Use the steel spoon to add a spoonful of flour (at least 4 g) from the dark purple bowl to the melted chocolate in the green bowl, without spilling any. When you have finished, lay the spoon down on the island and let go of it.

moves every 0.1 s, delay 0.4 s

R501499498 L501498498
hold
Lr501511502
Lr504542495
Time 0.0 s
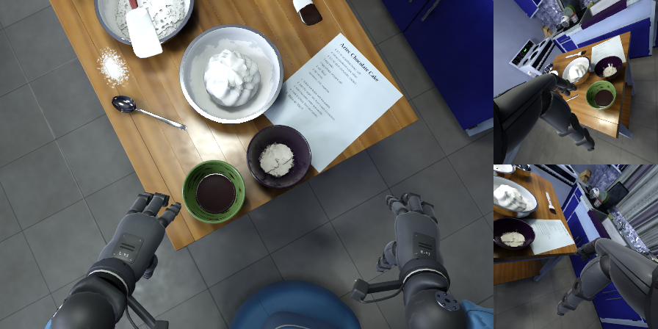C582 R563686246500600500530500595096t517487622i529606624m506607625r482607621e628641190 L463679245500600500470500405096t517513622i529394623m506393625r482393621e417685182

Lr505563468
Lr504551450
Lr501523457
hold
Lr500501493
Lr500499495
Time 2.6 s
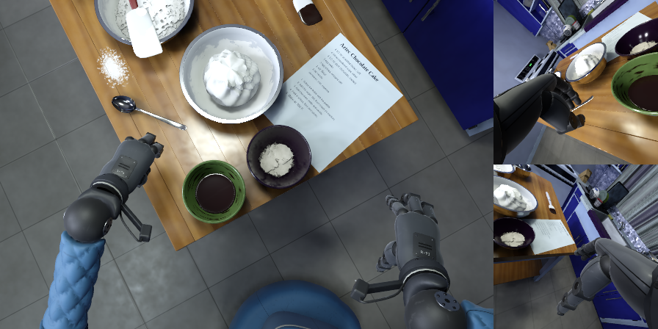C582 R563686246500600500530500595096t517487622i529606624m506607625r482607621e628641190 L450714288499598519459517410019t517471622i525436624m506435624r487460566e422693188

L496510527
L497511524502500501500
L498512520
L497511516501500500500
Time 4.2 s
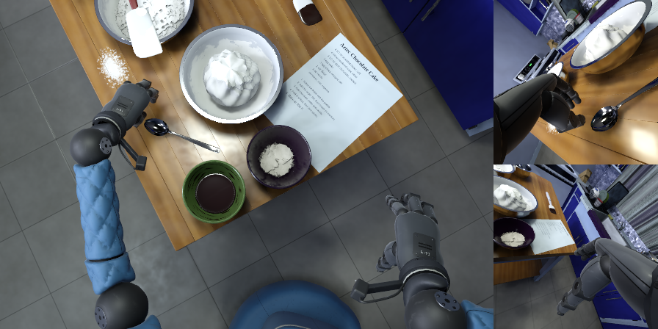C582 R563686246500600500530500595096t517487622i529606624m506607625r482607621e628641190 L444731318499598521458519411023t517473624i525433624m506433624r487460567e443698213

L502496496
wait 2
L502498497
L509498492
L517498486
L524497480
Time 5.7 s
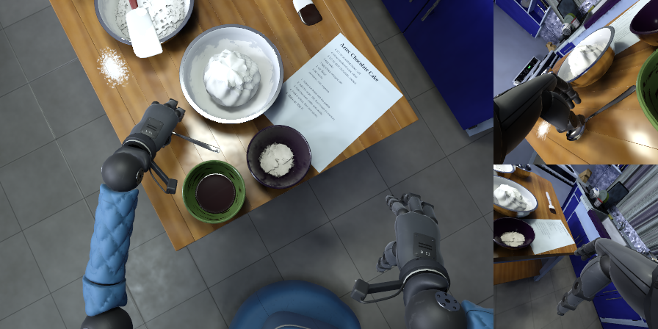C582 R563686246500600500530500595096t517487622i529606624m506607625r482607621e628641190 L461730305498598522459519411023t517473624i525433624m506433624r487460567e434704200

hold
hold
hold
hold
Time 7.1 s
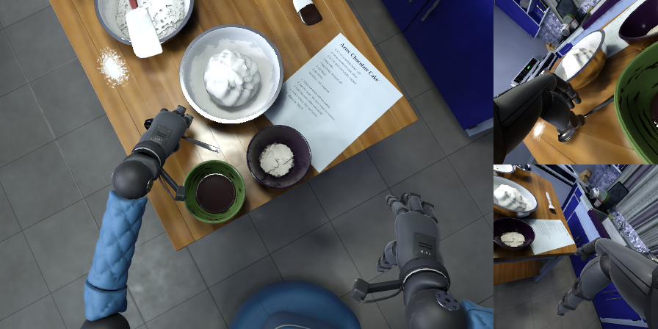C582 R563686246500600500530500595096t517487622i529606624m506607625r482607621e628641190 L463733304499598522459519411023t517473624i525433624m506433624r487460567e434705199

L500503499
L500503499
L501503498
L501503498
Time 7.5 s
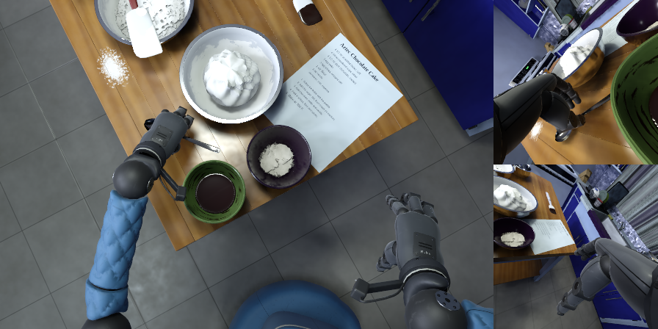C582 R563686246500600500530500595096t517487622i529606624m506607625r482607621e628641190 L463735304499598521458519411023t517473624i525433624m506433624r487460567e434706199

L501503499
L500503499
L500503498
L500505498
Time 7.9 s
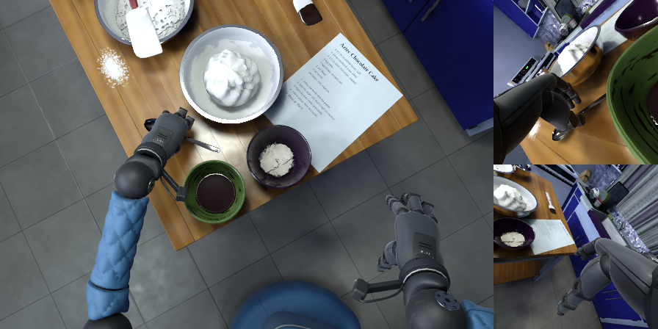C582 R563686246500600500530500595096t517487622i529606624m506607625r482607621e628641190 L463737304499598521458519411023t517473624i525433624m506433624r487460567e434706199

L501498499
L501498499t499502500
hold
Lt500501500
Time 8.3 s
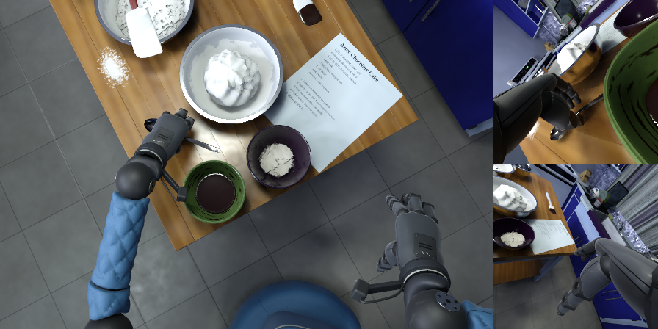C582 R563686246500600500530500595096t517487622i529606624m506607625r482607621e628641190 L463738304499598522458519411023t517472623i525433624m506433624r487460567e435707198

hold
hold
Lt500500501i500501500m500501500
L501498500t500496500i500504500m500504500
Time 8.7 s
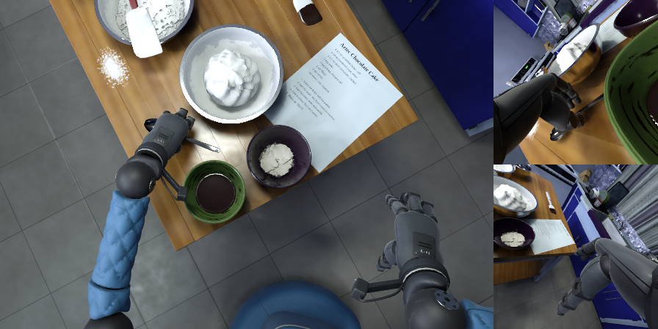C582 R563686246500600500530500595096t517487622i529606624m506607625r482607621e628641190 L463738304499598521458519411023t517473623i525433624m506433624r487460567e435707199

hold
L501499499t500495500i500504500m500504500
Lt500496500i500504500m500504500
L501499498t500496500i500504500m500504500
Lt500496500i500505500m500504500
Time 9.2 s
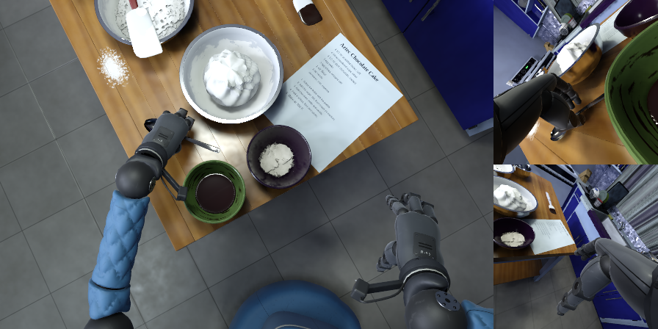C582 R563686246500600500530500595096t517487622i529606624m506607625r482607621e628641190 L463738304499598521458519411018t517471623i525436625m506436624r487460567e435707199

Lt500496500i500505500m500504500
Lt500496500i500505500m500504500
Lt500495500i500505500m500504500
Lt500501500i500500499m500505500
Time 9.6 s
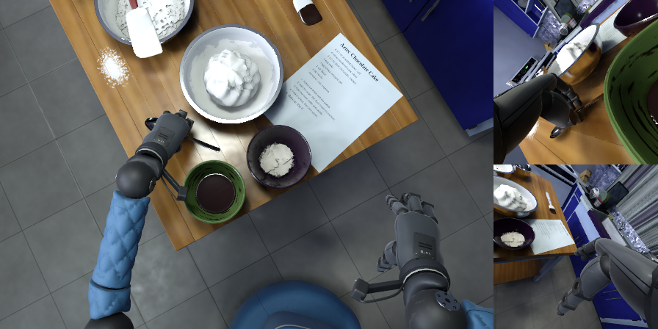C582 R563686246500600500530500595096t517487622i529606624m506607625r482607621e628641190 L463738304499598521458519411008t517466624i525441625m506441624r487460567e435707199

L500499499t501496499i500503499m500501500
Lt501489496i500505498m500503498r500500498
Lt502483494i499508497m500505496r500500497
Li499508497m500506496
Li499508497m500507496r500500497
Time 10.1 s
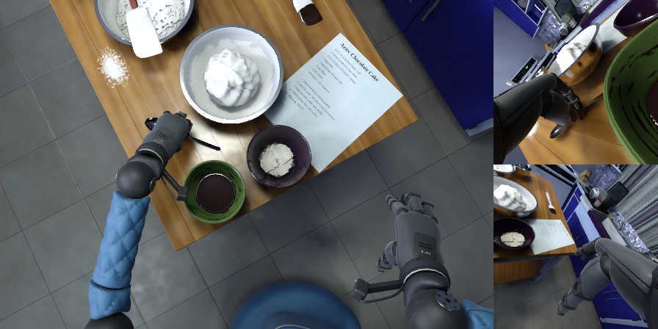C582 R563686246500600500530500595096t517487622i529606624m506607625r482607621e628641190 L463738304499598521458519411004t517465624i524444625m506445625r487460567e435707199

L501496498t502481492i499511495m500510495r500500497
L501492498t503476489i499514494m500512494r500500497
L501488499i499514494r500500497
L501484499t504476489r500500497
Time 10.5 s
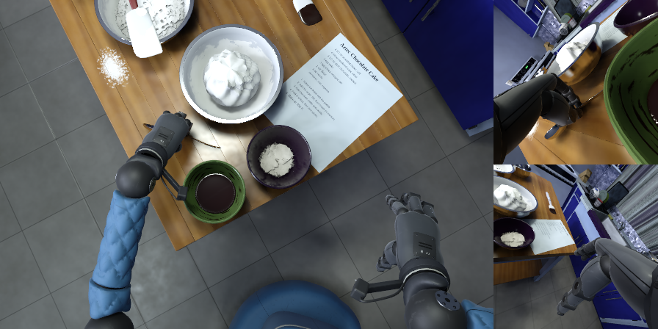C582 R563686246500600500530500595096t517487622i529606624m506607625r482607621e628641190 L463739304499598521458519411000t517459622i524446624m506446623r487460564e435707199

L500479498
L500475498r500499498
L501474498
L501474498
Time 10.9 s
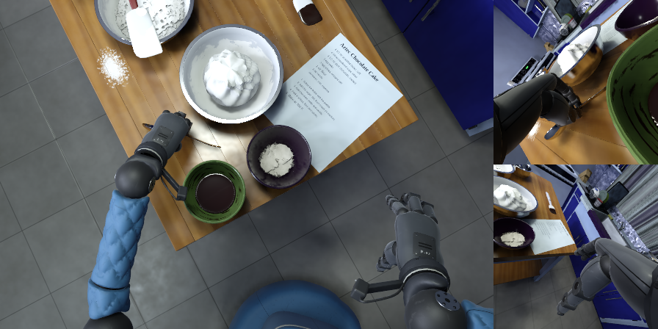C582 R563686246500600500530500595096t517487622i529606624m506607625r482607621e628641190 L463736304499598522458519411000t516459622i524446624m506447623r487460560e434706199

L501477498i499514494r500499499
L501482499
L501488499
hold
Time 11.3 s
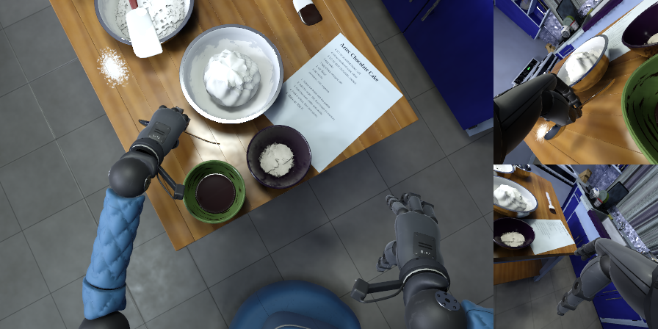C582 R563686246500600500530500595096t517487622i529606624m506607625r482607621e628641190 L463726304499598521458519411000t516459622i524446624m506447623r487459558e434702201

hold
hold
hold
L510495496502497496500
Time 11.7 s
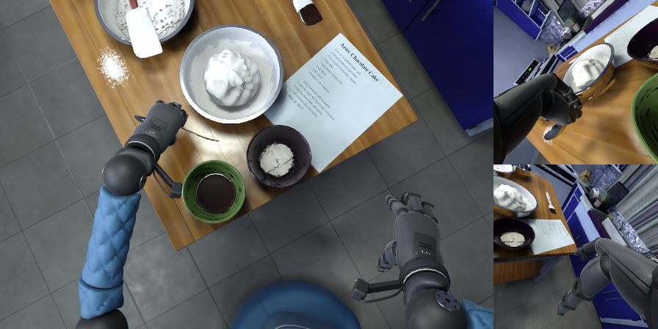C582 R563686246500600500530500595096t517487622i529606624m506607625r482607621e628641190 L463720304499598521458519411000t516459622i524446624m506447623r487458557e434700202

L520493493503495491500
L527491491504494488500
L532490490504493486500
L535489490504492485500
L535489490504492485500
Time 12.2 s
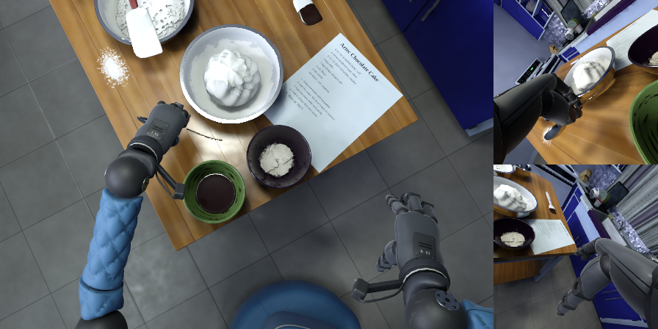C582 R563686246500600500530500595096t517487622i529606624m506607625r482607621e628641190 L467718303504597524463523410000t516459622i524446624m506447623r487458557e433701200

L536489489505492485500
L536489490505492484500
L536489490504492484500
L535490489504491484500
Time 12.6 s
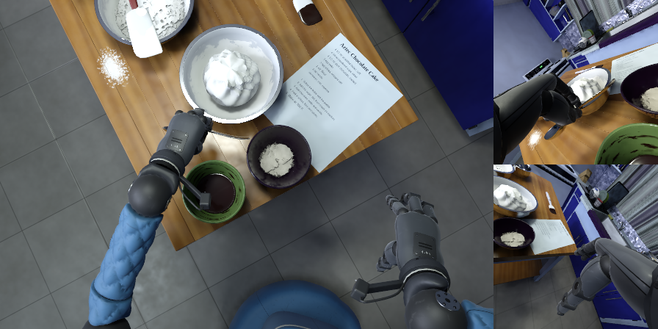C582 R563686246500600500530500595096t517487622i529606624m506607625r482607621e628641190 L483714299522592531480535409000t516459622i524446624m506447623r487458557e435708198

L534490489505491484500
L533490489505492484500
L533490488505492485500
L533491488505492485500
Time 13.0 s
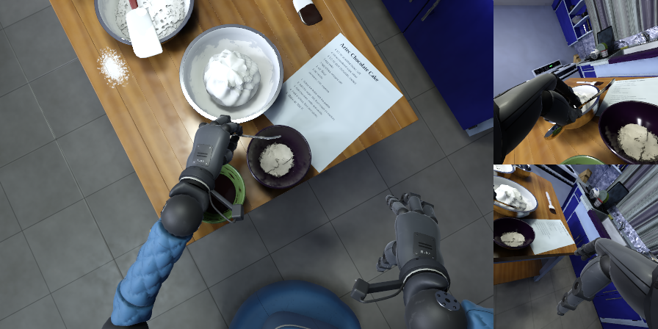C582 R563686246500600500530500595096t517487622i529606624m506607625r482607621e628641190 L499710295539582541502544410000t516459622i524446624m506447623r487458557e443719196

L534492488504492484500
L533492488504492484500
L532493488505492486500
L530496489504493487500
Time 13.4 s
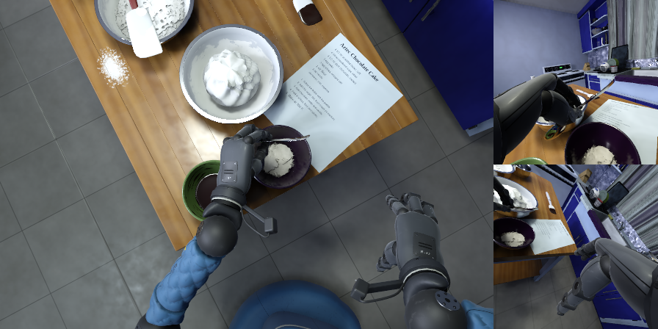C582 R563686246500600500530500595096t517487622i529606624m506607625r482607621e628641190 L513706291552568552524547415000t516459622i524446624m506447623r487458557e458733194

L524503491503494489500
L517511494503496492500e519510484
L511518496502498496500e500505487
L504521498e495504488
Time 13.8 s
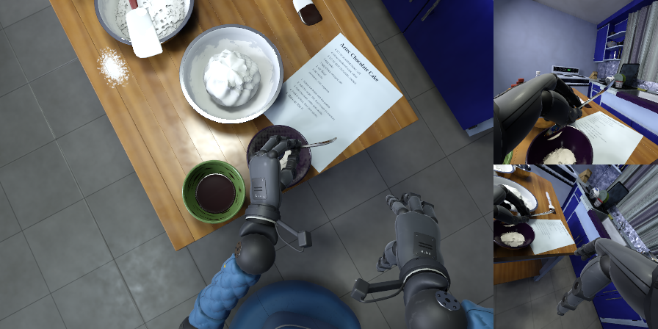C582 R563686246500600500530500595096t517487622i529606624m506607625r482607621e628641190 L528703286559552562545544422000t516459622i524446624m506447623r487458557e479743189

L501518499e498503490
L501512499e500502493
L501505498e500501497
hold
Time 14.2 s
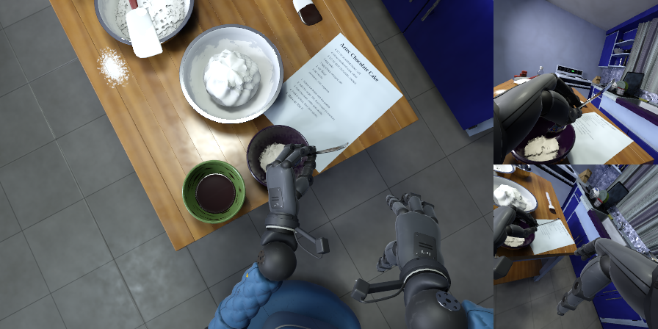C582 R563686246500600500530500595096t517487622i529606624m506607625r482607621e628640190 L532710285560546566551542425000t516459622i524446624m506447623r487458557e482746182

hold
L500498499
hold
hold
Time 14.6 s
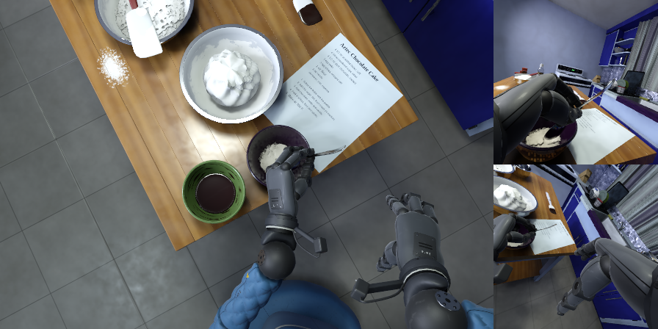C582 R563686246500600500530500595096t517487622i529606624m506607625r482607621e628641190 L533714285560546566551542425000t516459622i524446624m506447623r487458557e482747180

hold
L500499500
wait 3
L500504498500499499500
L500511499
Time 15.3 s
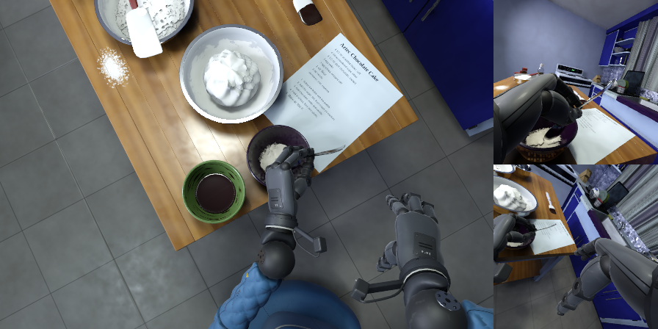C582 R563686246500600500530500595096t517487622i529606624m506607625r482607621e628640190 L532714285560546566551542425000t516459622i524446624m506447623r487458557e482747180

L499515500
L497514501
L494509504499502501500
L492504508498502503500
L492502509499500506500
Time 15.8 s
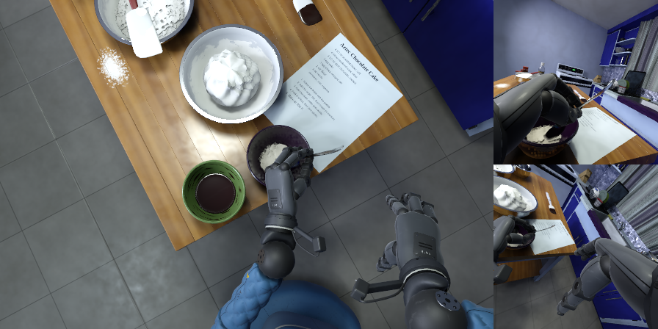C582 R563686246500600500530500595096t517487622i529606624m506607625r482607621e628640190 L532718286560545566552541425000t516459622i524446624m506447623r487458557e483748177

L495502509500498508500e493495512
L497502508499497510500e496495513
L497502508499497512500t504477489i499515493m500512493r500499499e500495513
L498502508500498513500
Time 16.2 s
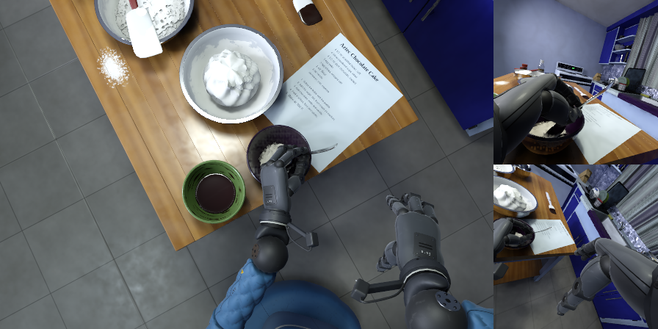C582 R563686246500600500530500595096t517487622i529606624m506607625r482607621e628640190 L529722289559548565549542424000t516459622i524446624m506447623r487458557e478747179

L499502508500498512500
L498500508501497512500
L498498508502496511500
L499496506504494509500
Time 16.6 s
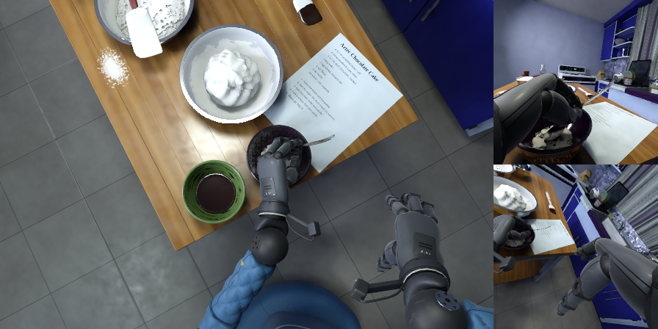C582 R563686246500600500530500595096t517487622i529606624m506607625r482607621e628640190 L527724293548558566545549425000t516459622i524446624m506447623r486457556e477745184

L499496503506494507500
L498493501508494504500
L497492500510493501500
L497491499511493500500e510503496
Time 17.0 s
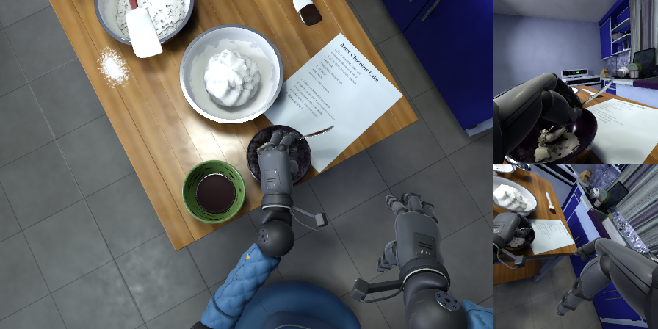C582 R563686246500600500530500595096t517487622i529606624m506607625r482607621e628640190 L526725297534563570540558429000t517459622i524446624m506448623r486457556e480744187

L497490499510493500500e502500501
L499491499508493503500e499498505
L503492499507494507500e498496508
L506494498505496510500e499497507
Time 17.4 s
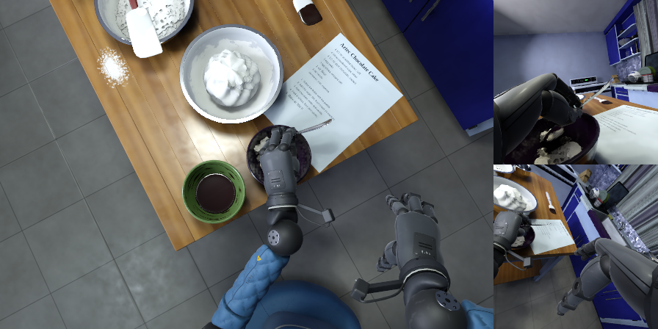C582 R563686246500600500530500595096t517487622i529606624m506607625r482607621e628641190 L524722299523555580544568441000t517459622i524446624m506448623r486457556e485746185

L507496498503497511500e503498505
L507497497502497512500e504498504
L508496496502497511500e503498504
L508495495502498511500m500510494
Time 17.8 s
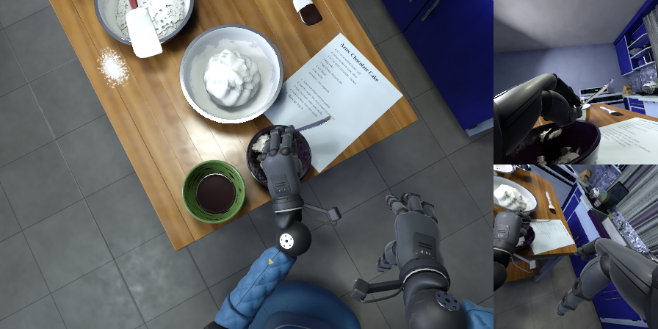C582 R563686246500600500530500595096t517487622i529606624m506607625r482607621e628640190 L524719299512546588543578454000t517459622i524446624m506448623r486457556e485745187

L508493494502499510500
L508492493502499510500
L508492493501499510500
L508492493501499510500
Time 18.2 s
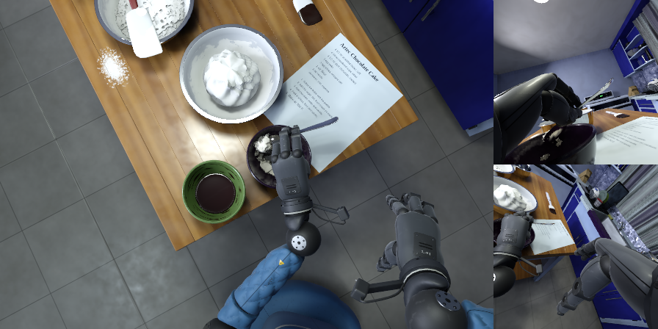C582 R563686246500600500530500595096t517487622i529606624m506607625r482607621e628640190 L527718298500544590531586459000t517459622i524446624m506448623r486457556e486744188

L508492494501499510500
L507493494502499510500e505501500
L507493493502499510500
L507494493501499510500
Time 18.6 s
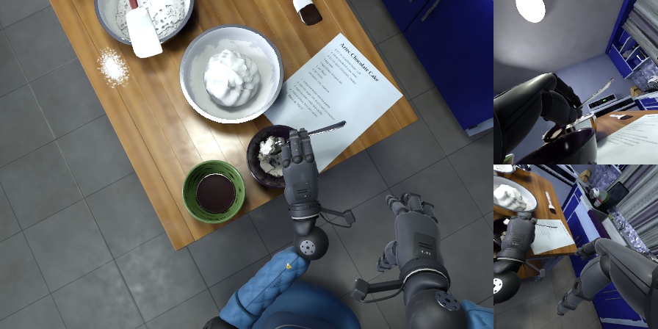C582 R563686246500600500530500595096t517487622i529606624m506607625r482607621e628640190 L530715295492541591518590461000t517459622i524446624m506448623r486457556e486744189

L506493494501499510500
L505494495501500508500
L504495495501500506500
L502497497501500504500
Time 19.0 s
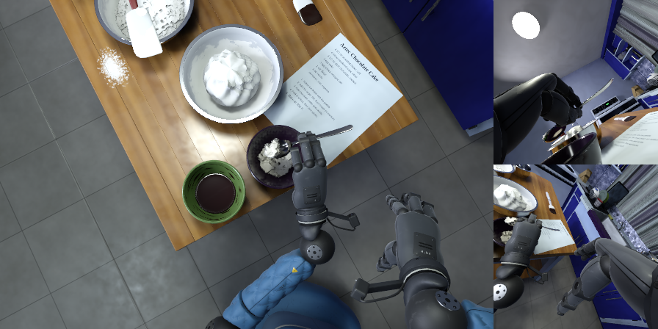C582 R563686246500600500530500595096t517487622i529606624m506607625r482607621e628641190 L533713293484537592504593464000t517459622i524446624m506448623r486457556e487744188

hold
hold
hold
Lt503478490i499516493m500510495
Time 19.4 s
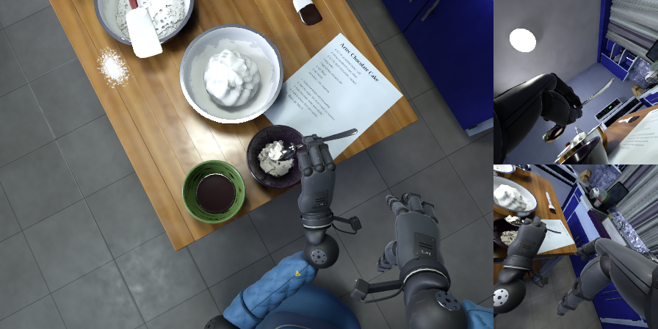C582 R563686246500600500530500595096t517487622i529606624m506607625r482607621e628641190 L534711291480533592494593465000t517459622i524446624m506448623r486457556e487744189

hold
L500498498
L494498494
L485498488
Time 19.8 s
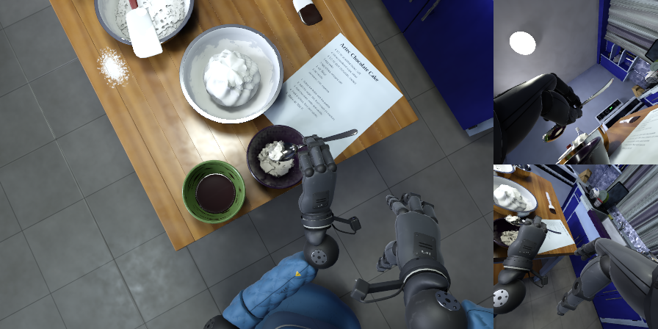C582 R563686246500600500530500595096t517487622i529606624m506607625r482607621e628641190 L534711292480533592493594465000t517459622i524446624m506448623r486457556e486744189

L476498483500501499500
L472499481499502499500
L471499480499502500500
L471499480500502500500
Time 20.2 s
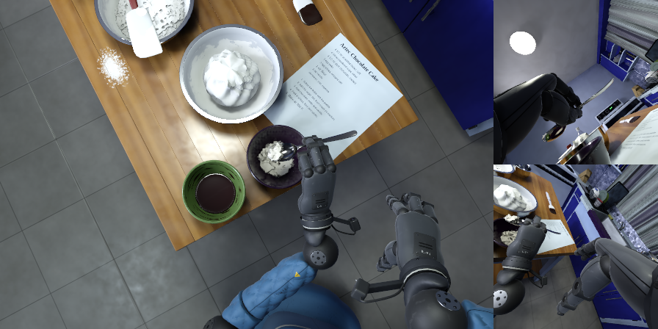C582 R563686246500600500530500595096t517487622i529606624m506607625r482607621e628641190 L532711290480533592493593465000t517459622i524447624m506448623r486457556e483745187

L470499480500502499500e466495481
L470499479e466493481
L472498480499501499500
L474499482499502498500
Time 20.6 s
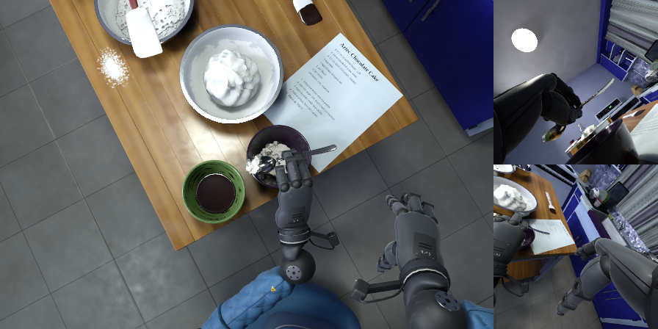C582 R563686246500600500530500595096t517487622i529606624m506607625r482607621e628641190 L520711282483534592493593464000t517459622i524447624m506448623r486457556e470745178

L479500487499502494500
L485501491498501490500
L490501496498501487500
L493502499498502485500
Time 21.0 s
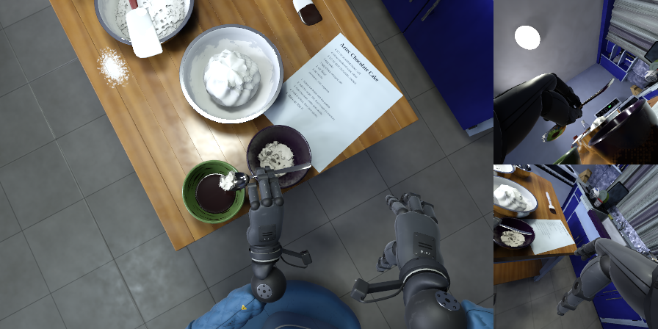C582 R563686246500600500530500595096t517487622i529606624m506607625r482607621e628641190 L507711274486536592494593463000t517459622i524447624m506448623r486457556e455741169

L493502500497502484500
L493503500497502484500e500500496
L494503500497502484500
L493501499497503485500
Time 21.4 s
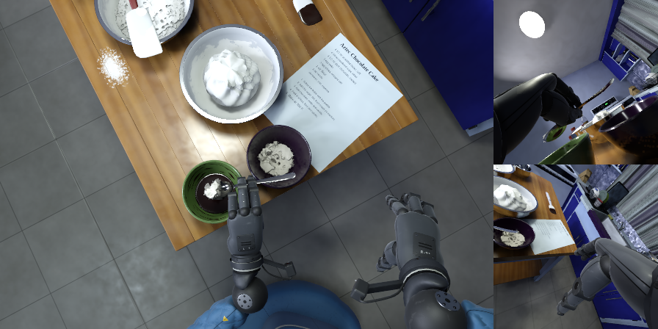C582 R563686246500600500530500595096t517487622i529606624m506607625r482607621e628641190 L500712271495540592508592461000t517459622i524447624m506448623r486457556e453741163

L494500498498503486500
L494500498498503487500
L495500498497504489500
L495500499496505491500
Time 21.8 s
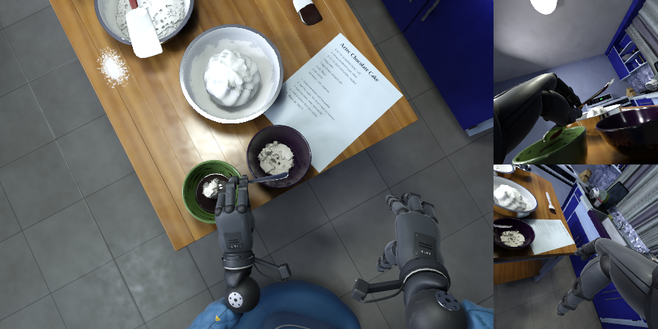C582 R563686246500600500530500595096t517487622i529606624m506607625r482607621e628641190 L498715272509544589529585455000t517459622i524447624m506448623r486457556e452741161

L496501499494506493500
L497500499492507494500e474482507
L498499500492508496500
L498499500492508497500
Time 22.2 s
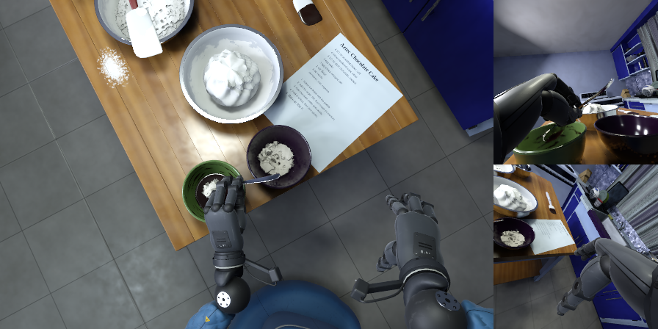C582 R563686246500600500530500595096t517487622i529606624m506607625r482607621e628641190 L495715272523545586541576449000t517459622i524447624m506448623r486457556e450740159

L498499500492507498500
L499498500491508498500
L499498500491508498500
L499498500491508498500
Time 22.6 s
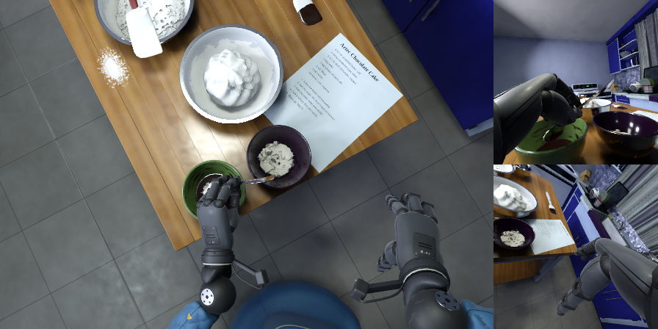C582 R563686246500600500530500595096t517487622i529606624m506607625r482607621e628641190 L494716272536552577541566436000t517459622i524447624m506448623r486457556e438731162

L499497501491508498500
L499497501492508498500
L499497501492508498500
L499497500491508499500
